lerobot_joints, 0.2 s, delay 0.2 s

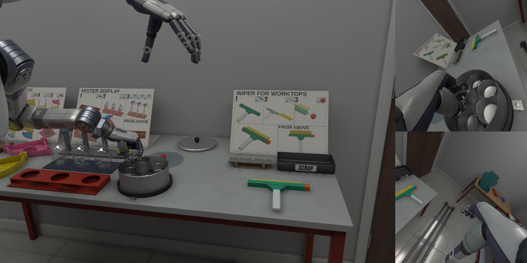R joints 116 -1 -88 71 -101 89 -109, 581 113 508, 0 0 -100, 100 0 0, 96, tips 15 -12 123, 21 106 124, 4 106 125, -13 107 122, -28 104 102. L joints -45 31 21 135 4 -55 46, 333 426 105, 19 10 -98, -86 -46 -21, 0, tips 15 -37 124, 24 -53 125, 5 -51 125, -10 -43 56, -22 -42 51. Torso joints 768. Base. Camera 788 -594 583, -20 92 -33, 98 20 -4
{"right_j1.pos": 116.3, "right_j2.pos": -1.0, "right_j3.pos": -88.0, "right_j4.pos": 70.5, "right_j5.pos": -100.8, "right_j6.pos": 88.5, "right_j7.pos": -108.5, "right_grip.pos": 100, "right_thumb_x.pos": 14.9, "right_thumb_y.pos": -12.0, "right_thumb_z.pos": 123.1, "right_index_x.pos": 21.1, "right_index_y.pos": 105.6, "right_index_z.pos": 124.2, "right_middle_x.pos": 3.9, "right_middle_y.pos": 106.3, "right_middle_z.pos": 125.3, "right_ring_x.pos": -12.6, "right_ring_y.pos": 106.7, "right_ring_z.pos": 121.6, "right_little_x.pos": -28.2, "right_little_y.pos": 104.3, "right_little_z.pos": 102.2, "left_j1.pos": -45.1, "left_j2.pos": 31.5, "left_j3.pos": 21.3, "left_j4.pos": 134.9, "left_j5.pos": 3.7, "left_j6.pos": -54.9, "left_j7.pos": 46.4, "left_grip.pos": 0, "left_thumb_x.pos": 14.9, "left_thumb_y.pos": -36.9, "left_thumb_z.pos": 123.7, "left_index_x.pos": 23.7, "left_index_y.pos": -53.3, "left_index_z.pos": 125.0, "left_middle_x.pos": 5.3, "left_middle_y.pos": -51.2, "left_middle_z.pos": 125.2, "left_ring_x.pos": -9.9, "left_ring_y.pos": -42.6, "left_ring_z.pos": 55.9, "left_little_x.pos": -21.9, "left_little_y.pos": -41.7, "left_little_z.pos": 50.8, "t1.pos": 768.1, "forward.pos": 0.0, "left.pos": 0.0, "turn_left.pos": 0.0}

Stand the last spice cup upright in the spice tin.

{"right_j1.pos": 116.3, "right_j2.pos": -0.9, "right_j3.pos": -88.0, "right_j4.pos": 70.6, "right_j5.pos": -100.8, "right_j6.pos": 88.5, "right_j7.pos": -108.5, "right_grip.pos": 100, "right_thumb_x.pos": 14.9, "right_thumb_y.pos": -12.0, "right_thumb_z.pos": 123.1, "right_index_x.pos": 21.1, "right_index_y.pos": 105.6, "right_index_z.pos": 124.3, "right_middle_x.pos": 3.9, "right_middle_y.pos": 106.3, "right_middle_z.pos": 125.3, "right_ring_x.pos": -12.6, "right_ring_y.pos": 106.7, "right_ring_z.pos": 121.6, "right_little_x.pos": -28.2, "right_little_y.pos": 104.3, "right_little_z.pos": 102.2, "left_j1.pos": -46.6, "left_j2.pos": 32.0, "left_j3.pos": 20.6, "left_j4.pos": 131.6, "left_j5.pos": 4.3, "left_j6.pos": -47.9, "left_j7.pos": 44.8, "left_grip.pos": 0, "left_thumb_x.pos": 16.1, "left_thumb_y.pos": -49.6, "left_thumb_z.pos": 119.5, "left_index_x.pos": 22.3, "left_index_y.pos": -47.3, "left_index_z.pos": 122.4, "left_middle_x.pos": 5.3, "left_middle_y.pos": -44.5, "left_middle_z.pos": 121.7, "left_ring_x.pos": -10.2, "left_ring_y.pos": -42.1, "left_ring_z.pos": 56.0, "left_little_x.pos": -21.4, "left_little_y.pos": -41.3, "left_little_z.pos": 51.2, "t1.pos": 768.1, "forward.pos": 0.0, "left.pos": 0.0, "turn_left.pos": 0.0}
